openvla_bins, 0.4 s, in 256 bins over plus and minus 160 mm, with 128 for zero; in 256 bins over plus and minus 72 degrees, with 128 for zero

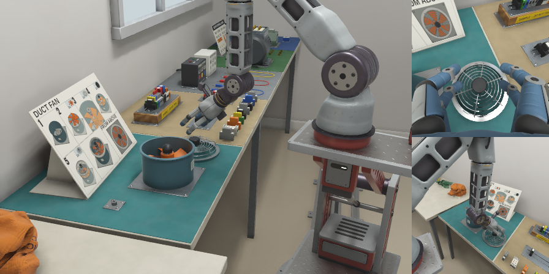R -42 -48 1627, -59 49 64, 55 -33 76, 72, tips 19 -43 147, 18 44 146, -18 44 146, -18 -44 146. Base. Camera 713, 0 -92 -40

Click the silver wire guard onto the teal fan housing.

128 130 129 128 128 128 144 128 128 128 128 128 128 128 128 128 128 128 128 128 128 128
